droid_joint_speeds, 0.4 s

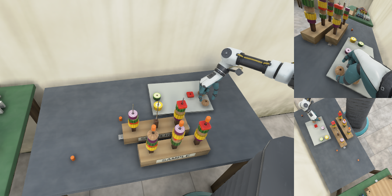R joints 3 50 71 93 -75 -57, 341 -449 58, -22 27 -94, 77 64 0, 33, tips 15 14 124, 15 80 126, 6 43 74, -10 40 66, -21 39 60. Torso joints 450. Base. Camera 327 265 791, 29 -58 -76, -87 -48 4

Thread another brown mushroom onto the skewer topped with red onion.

[0.11, -0.10, -0.19, -0.10, -0.04, -0.12, 0.66, 0.000, 0.000, 0.000, 0.000, 0.000, 0.000, 0.000, 0.000, 0.000, 0.000, 0.000, 0.000, 0.000, 0.000, 0.000, 0.000, 0.000, 0.000, 0.000]
